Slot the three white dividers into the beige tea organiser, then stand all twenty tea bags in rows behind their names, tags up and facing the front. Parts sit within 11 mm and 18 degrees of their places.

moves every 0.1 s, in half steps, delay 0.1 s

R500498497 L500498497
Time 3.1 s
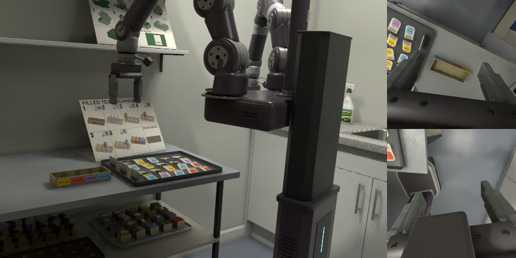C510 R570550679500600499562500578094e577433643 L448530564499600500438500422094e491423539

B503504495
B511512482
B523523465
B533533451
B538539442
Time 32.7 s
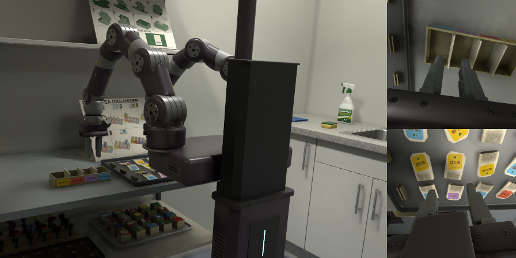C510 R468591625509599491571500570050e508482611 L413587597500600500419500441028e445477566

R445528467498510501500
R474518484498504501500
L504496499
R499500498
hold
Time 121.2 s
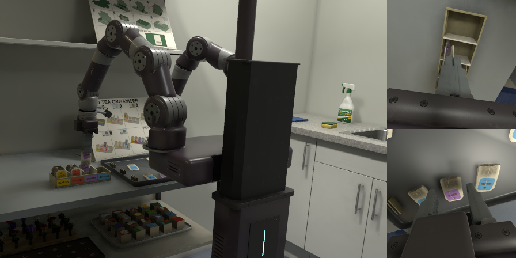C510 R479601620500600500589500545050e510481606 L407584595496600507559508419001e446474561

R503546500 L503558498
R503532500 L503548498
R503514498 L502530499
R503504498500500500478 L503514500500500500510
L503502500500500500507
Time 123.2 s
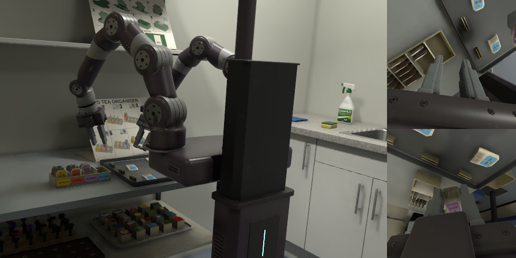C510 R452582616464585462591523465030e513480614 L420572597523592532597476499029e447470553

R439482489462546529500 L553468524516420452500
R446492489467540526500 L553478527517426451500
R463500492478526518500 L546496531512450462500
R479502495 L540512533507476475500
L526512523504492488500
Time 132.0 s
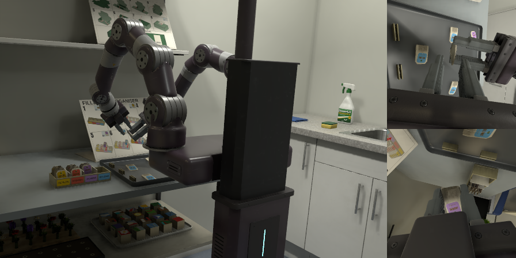C510 R441576640430566472562537431030e517487625 L437566632532569566572438531027e450473563

L507510517504500502472
hold
L502500503
L503500500
R500496497498498501518 L503500500
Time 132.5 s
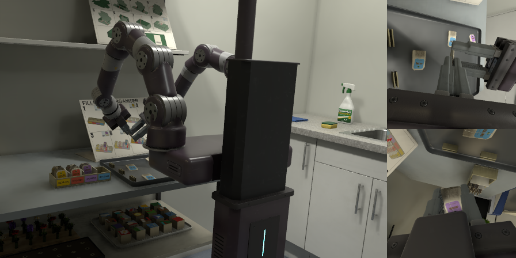C510 R441576640430566473562537431032e517487625 L438568635531567568572437529001e450475565

hold
R502498499500500500500
hold
R504496499 L502496496
R516490506502498499500 L495488486500502503500
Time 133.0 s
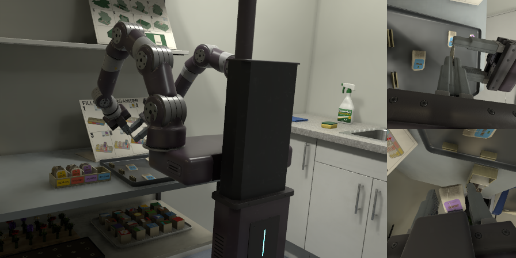C510 R441576640430566472562537431050e517487625 L438569636531567568572437529001e450475566

R531482517508494497500 L488482472499508508500
R554482535521478492500 L480482453493526525500
R574490553537460486500 L472486436486546539500
R589508575548446481500 L466494426483562549500
R596524589552438476500 L459504421479570554500
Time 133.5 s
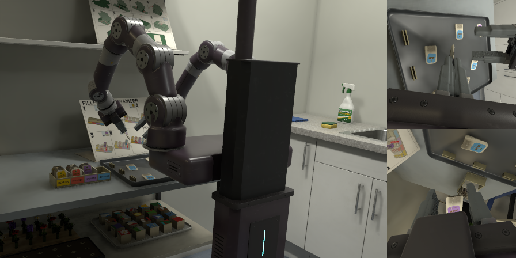C510 R452573647438573472574542447050e522483627 L434565627530575559585451518001e450471561

R599538599551434472500 L455512414477574555500
R598546602548432471500 L451514412476576553500
R594554600545430471500 L450520411476578549500
R591558595544428469500 L449524413474578547500
R578560584541426469500 L452532421475578544500
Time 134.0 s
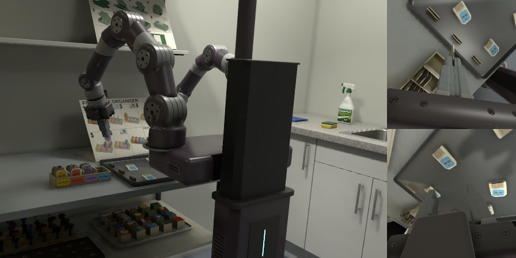C510 R477583671472594480594532516050e525487637 L421569606518594527592494461001e451468557

R563560569537428469500 L457538432475572542500
R543554548527446476500 L468542447482552530500
R525544529519466485500 L479540463488528518500
R512526514509482491500 L491526480494512509500
R505508504505494497500 L497510492
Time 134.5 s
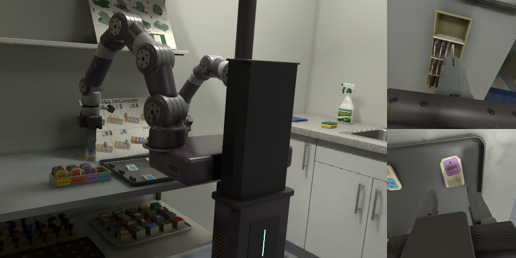C510 R491598687499600498575502566050e523497642 L411579590498600507560507420001e449469557

hold
hold
hold
hold
hold
L500498497
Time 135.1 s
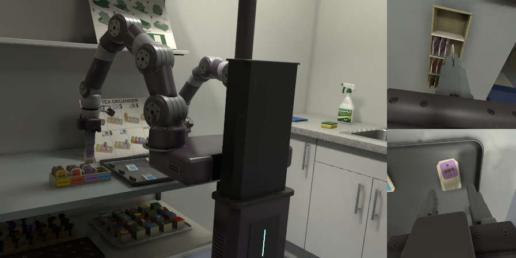C510 R492599687500600500573500568050e522498642 L411580590496600506559507419001e449470558

hold
hold
hold
R502510499 L500512497
R500522497 L500526497501500502500
R500540497 L499544498
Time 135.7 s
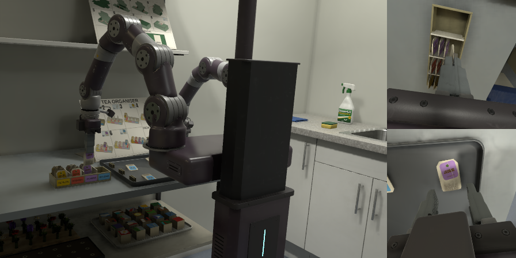C510 R492599687500600500573500568050e522499642 L411581589496600506559507419001e448471558

R499548498 L499556498
R502542499 L500558497
R502524499501498502500 L503548498
R502510499 L503530498
R502502499500500500478 L503514498501500502510
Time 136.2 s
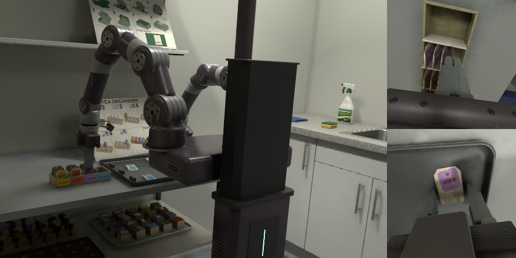C510 R491609687500600500573500569050e521505644 L410594589496600506559508419001e442478562

R502498499 L502504499501500502507
L502500499
hold
R500494497
R499482496501498502500 L502496499
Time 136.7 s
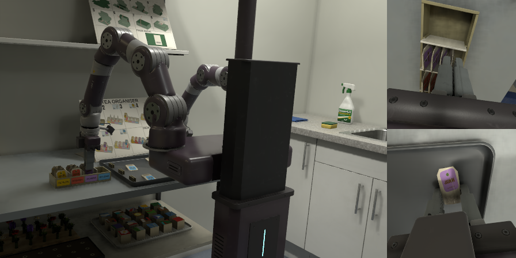C510 R491610687500600500573500569030e521506644 L410597589495600507559509419006e442480563

R493466493499492506500 L502490499500498500500
R476446480495474513500 L503470500499496498500
R457430467492454523500 L504450502502490496500
R434426448491436533500 L506436513509470489500
R418432435494424541500 L510436522515448480523
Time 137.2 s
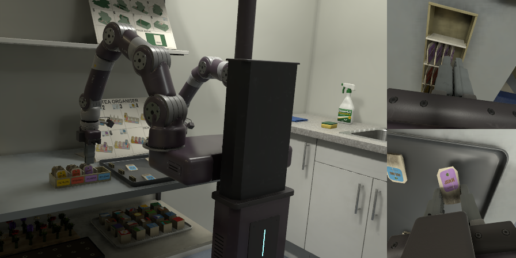C510 R485598682489599495554510583030e522498641 L411589590497600508563508423006e444476561

R402436427499420544500 L515442539518432470500
R395440420504418548500 L518446553524424464500
R391444418511420551500 L520448567526420460500
R391448418516424555500 L523448574529420458500
R392454419523428557500 L524450583531422457500
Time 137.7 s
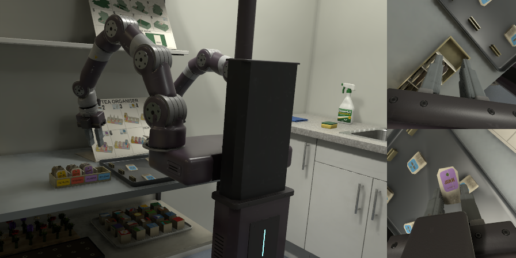C510 R458583663459589481481512597030e520491633 L415575602514595529597493477029e446471557

R394460422528432558500e476506476 L525452588533424453500e500502500
R402470430533438558500 L526460589532428448500
R412478440535446556500 L523468589532434448500
R432490455528460544500 L522484584526450457500
R455498470518476529500 L524498576520468466500
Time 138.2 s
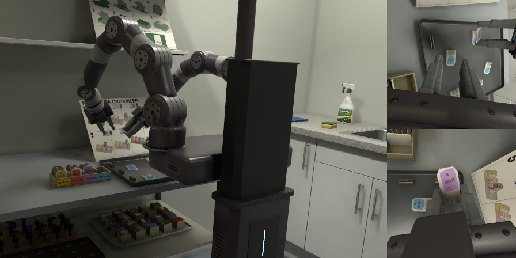C510 R432575646434570473436467570030e514493626 L421565625522574564582450530029e446472558

R479500483509488516500 L519504552513486481500
L512506528
L507502510502500499500
L504500502
hold
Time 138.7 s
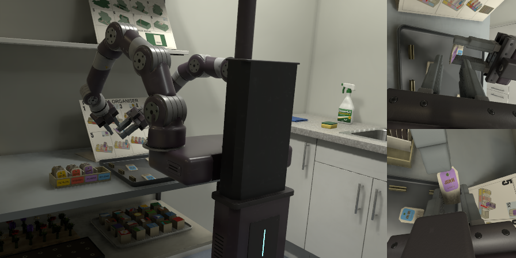C510 R427576644430565471435457562030e512496625 L425566634524567570572439533029e445476563

hold
L501500509503500500500
L503502518506500501500
L505506521507498503500
L505506518505498504470
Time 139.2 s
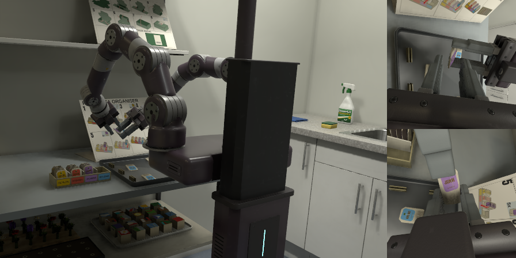C510 R427576644430565471435457562030e512497625 L425567637524565572572438532029e445477564

R502498499 L504504509
hold
L502498499
hold
hold
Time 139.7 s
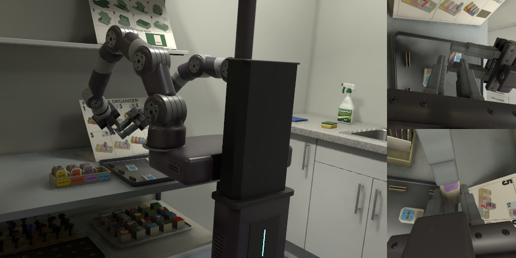C510 R427576644430565471435457562031e512497625 L425568639523564573573439531007e445478565

hold
hold
R500496497500500500517
hold
hold
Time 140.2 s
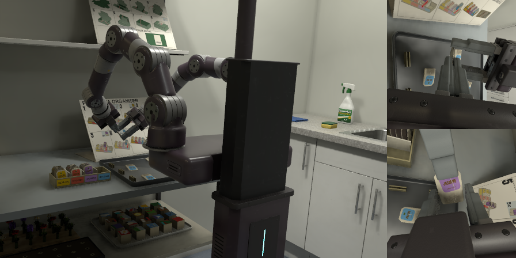C510 R427576644430565471435457563044e512497625 L425568639523564573573439531001e445478565

hold
R504496499 L500496497
R512490504499502498500 L499492488
R522484507494506492500 L497486475498504504500
R533482506482518478500 L493482459491518516500
R538486502472532463500 L491484445486532529500
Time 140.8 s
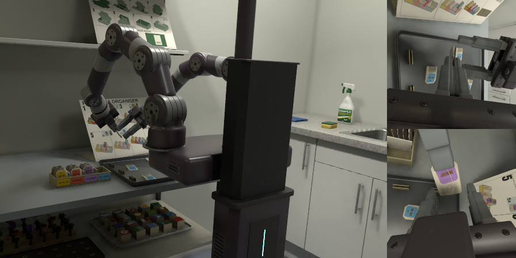C510 R430574645431567471435462566050e513495625 L424566636523566572575441530001e445477564

R536496499466546448500 L491492438482546537500
R533508494463554440500 L490500434478554542500
R529518489466560438500 L488506430475560544500
R528524488475566440500 L486508424474562543500
R526532484483572444500 L484510421475562542500
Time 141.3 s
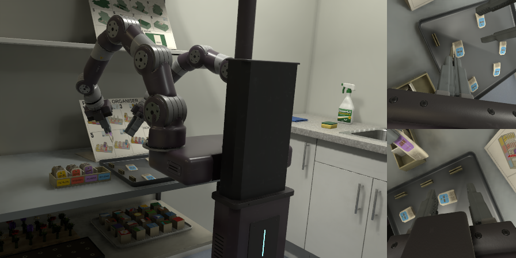C510 R438575643455586474468511594050e511488623 L421566619523584549597475498001e447471559

R523536484489576446500 L484514418476564539500
R520540483496580452500 L485518420475564537500
R517544486504584461500 L485520423475566537500
R515548490513586469500 L485522430476566536500
R511548492516586477500 L486526434477566533500
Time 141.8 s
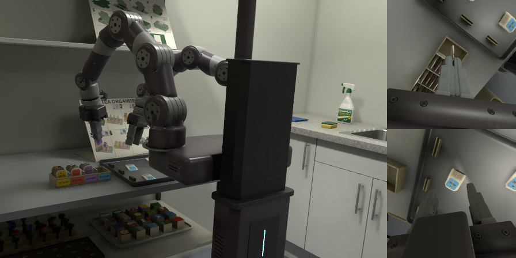C510 R443586640482598492544515589050e504489617 L415570599510597521585502447001e450468556

R508550494517580486500 L489534442479554529500
R505548497515568494500 L490540454484540523500
R503536498512542499500 L495534472490522514500
R503520500507520500500 L500522483
R503508500 L503508493498502501500
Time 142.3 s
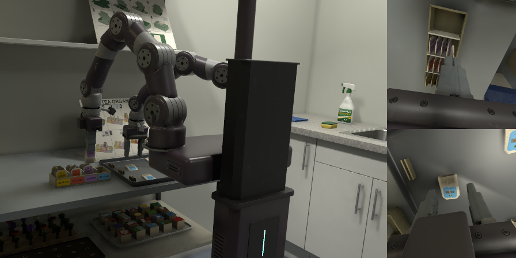C510 R444597639493599511585500552050e498495612 L412579588496600507559508420001e450469556

hold
L502498499
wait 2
L503498500
L504498502
R503498500
hold
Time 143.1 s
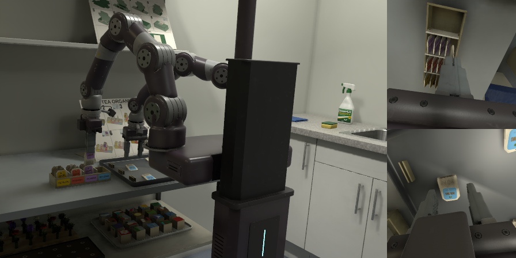C510 R444598639493599512586500551050e497496611 L412580587496600507559508420001e450469556

hold
hold
R499508498 L504510499
R494522499 L504524499
R491538501 L503544498500500503500
R491548501 L503556498
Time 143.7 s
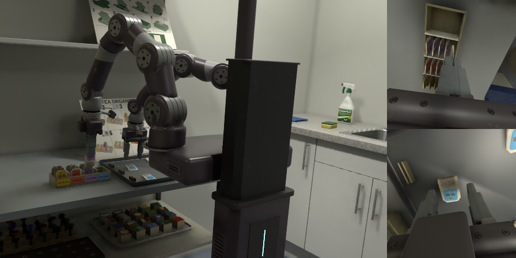C510 R444600639493599512586500551050e496498612 L412583587496600507559508420001e449471557

R494542502 L505556497
R498530504 L505546497
R501514502 L503528498
R503502500501500502477 L504512499500500500510
L503502500500500500507
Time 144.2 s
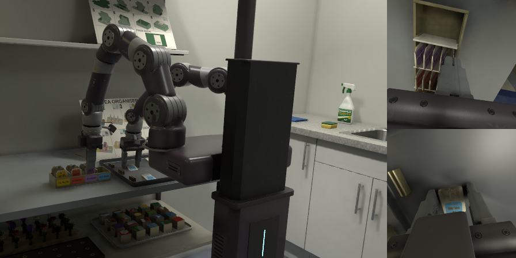C510 R442610640493599512586500551050e494506613 L413595587495600506559508419001e443478561

hold
hold
R502494499
R502478499498500501500 L503496498
R499458498494504502500 L504488499
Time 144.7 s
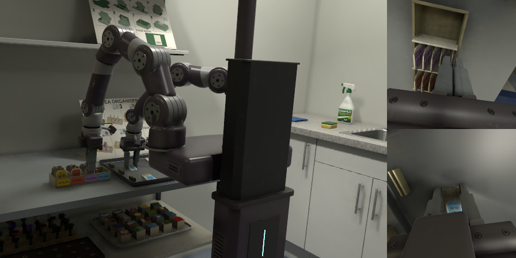C510 R442609640493599512586500551030e494505613 L413596587495600506559508419006e443478562

R494440492482518505500 L503460500502496499500
R487434485470532509500 L502434503504486495521
R478434479459542514500 L503430508510462486500
R468434476454546518500 L501438516514436475500
R459436473452546522500 L500444527519422467500
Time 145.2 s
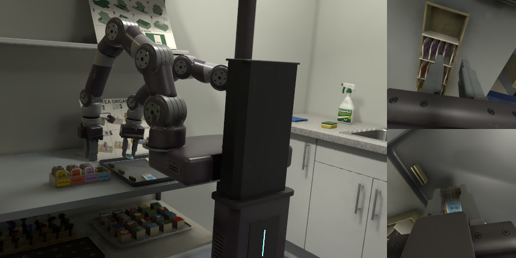C510 R439596637487599496594514531030e497498615 L413585587498600509569508428027e447472557

R453440472451546524500 L499444533522418465500
R452442473453546528500 L498444538525416466500
R451444471453546530500 L497444544528416463500
R449450472453546530500 L496448549531418461500
R447460473453544530500 L492454552533420460500
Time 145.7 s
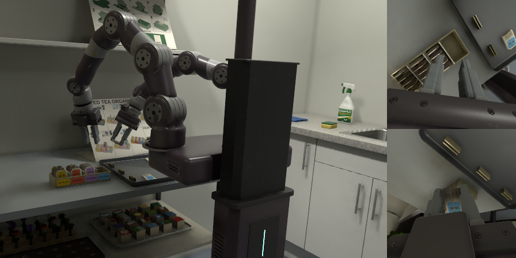C510 R426581630458585469591538481030e502494619 L412571596514593533599488492027e446468551

R448474475456540531500 L493462556533424457500
R453484479462534529500 L494472561533432457500
R468492486477522519500 L498492560528452466500
R481498491489510508500 L503506554518474477500
L507508534
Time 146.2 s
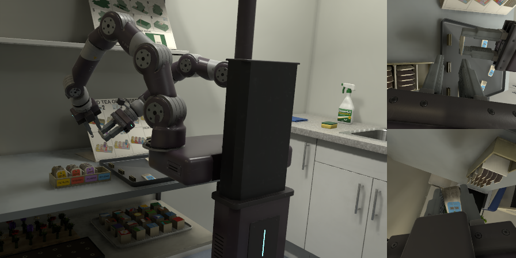C510 R414575625429560463568544441030e502497619 L410564611514575565577451540027e444470550

L505502514
R503496498500500503500
R503498498
hold
L501500502
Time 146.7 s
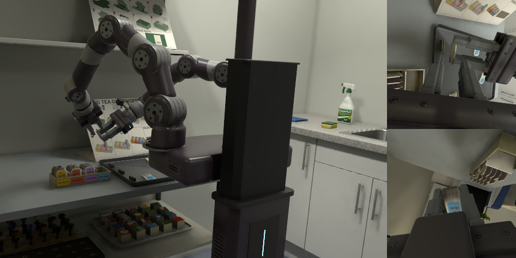C510 R412575624428558462567544440030e502498619 L411565615515572568573446541027e443472552

L501502509503500500500
L500506517504500502500
L501510519504500502500
L501510519504500502472
L502504513
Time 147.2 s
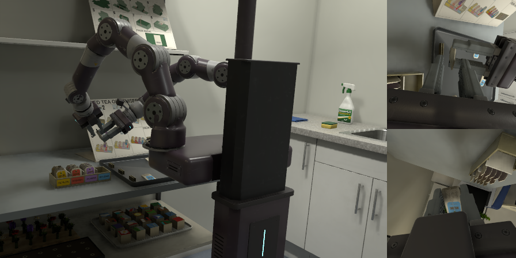C510 R412575624428558462567544440030e502498619 L411566618515571569573445540027e442474554

hold
R503494498500500500500 L504498499
R503496498500500500519
R502496499
hold
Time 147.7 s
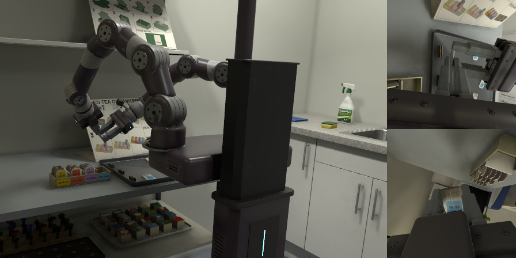C510 R413575624428558463567544440042e502498619 L410567619515570570574445539001e441475555

hold
R506496501 L503496498
R517490503502498499500 L502488489497502502500
R533484506508496494500 L501482477493510507500
R556488503522484482500 L505482469485530520500
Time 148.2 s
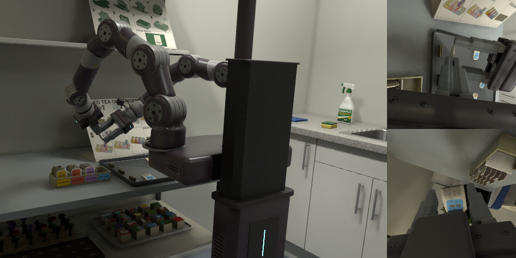C510 R413574625428559462567544440050e502497619 L410567619514570570574446540001e442474554

R574494497534470469500 L509486467479552532500
R587508488546456461500 L513496469473568538500
R593520479552448456500 L513506474470576541500
R600530472555442459500 L513514476470580541500
R604534467552438463500 L512516479470582541500
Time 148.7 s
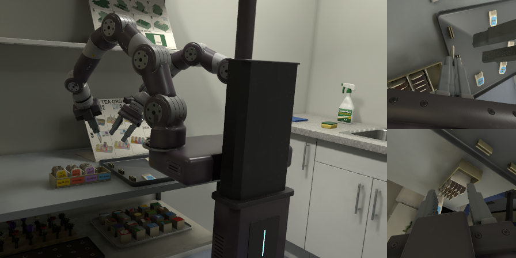C510 R432575622458585468590536476050e506485614 L412565611520586547596474507001e445470555

R606542463553436471500 L512522479473582541500
R605550461552434476500 L512524482474584540500
R597560461550430484500 L511532485476582539500
R584568463545430491500 L508540487479576537500
R561564472531444495500 L506546491485556528500
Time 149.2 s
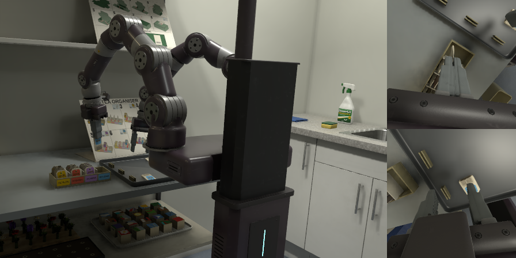C510 R457587613490599498590510542050e508478600 L414571606507599514580502440001e449470562

R536552482516464499500 L507544495491534516500
R518530490507484500500 L504528499496516508500
hold
hold
R503498500500500500500
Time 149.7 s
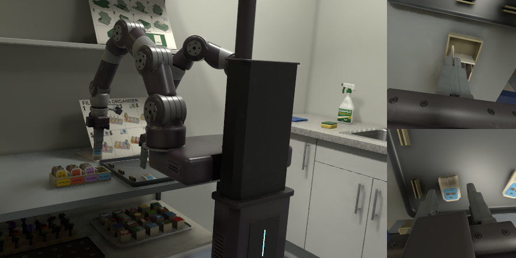C510 R466598609490599511574500567050e506481595 L415580605496600506559507419001e450473566

hold
hold
hold
L502498499
L500498497
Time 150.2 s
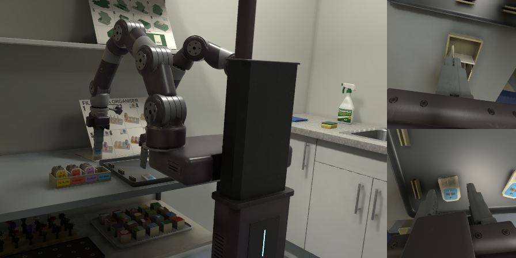C510 R466598609491599511574500567050e506481595 L415580605496600506559507419001e450473566

hold
hold
hold
R499508498 L506510501501500502500
R496522498 L506524501
R493538500500502500500 L504544502
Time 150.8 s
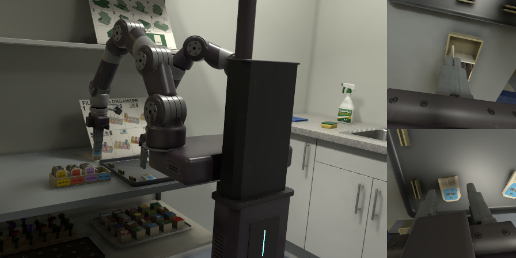C510 R466599609490599511574500567050e506481595 L415581605496600506559508419001e450473566

R491548501 L502556503
R494542502 L502556503
R498526501 L503548500501500502500
R503510500 L503530498
R504502499500500500477 L503512498501500502510
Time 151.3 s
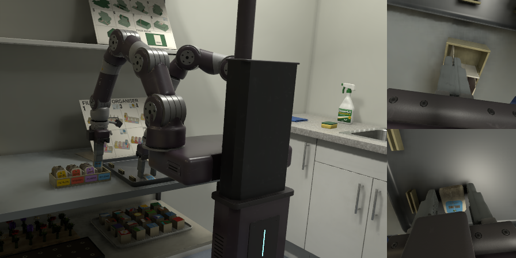C510 R463609609491599511575500566050e500490596 L415594606496600506559508419001e446481571

L503502500500500500507
hold
hold
hold
hold
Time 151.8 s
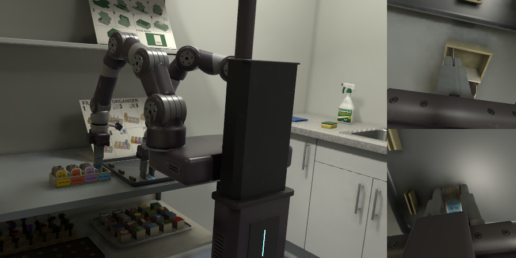C510 R464609609491599510575500566030e500490596 L415596606496600506559508419002e445483572

R502494499
R500476500498502501500 L502496499
R498454501496508501500 L502488499
R492438503485526496500 L503460498502494499500
R482430503474544491500 L506432498503486493521
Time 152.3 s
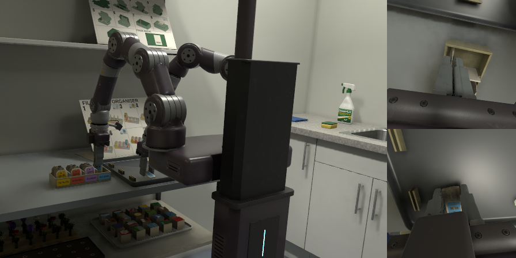C510 R463605609491599509577501564030e502487597 L415596605496600507559508419006e446482571

R468432500462556495500 L513428494503462481500
R461438500456562499500 L516440489507438468500
R455446502452564504500 L521448485510422461500
R450450501452562509500 L525450483510418459500
R447456501453562516500 L526450482513416459500
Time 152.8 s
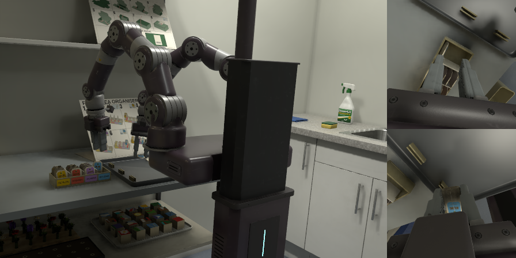C510 R455589610491598481597513518030e505481605 L418580603511599513586497449027e447474563

R447462501453562520500 L527450483513416459500
R448468502454560525500 L529454485515416458500
R447472501453558528500 L526460489516416460500
R450482498456554528500 L525468494517418459500
R455490495461546528500 L527480500517424459500
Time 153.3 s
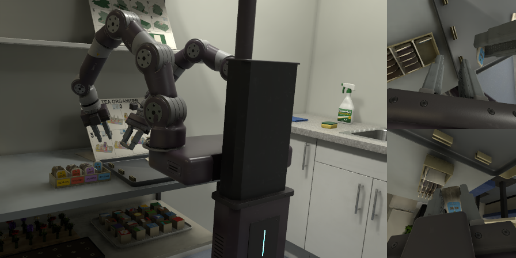C510 R441580610457580458587525458030e508483612 L424569599526588540592464518027e449467551

R468498496475530520500 L527498510513446466500
R482502498488516511500 L525512519508472477500
L518512515505490489500
hold
R503498498 L504498499500500500500
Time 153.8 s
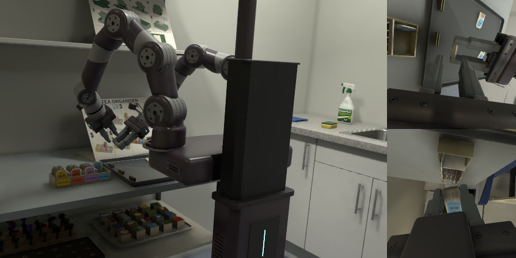C510 R433579609437564457571526434030e508488614 L429569601527576559565440547027e448468548

hold
hold
L503504508501502502500
L504508517502502503500
L507510520505502504500
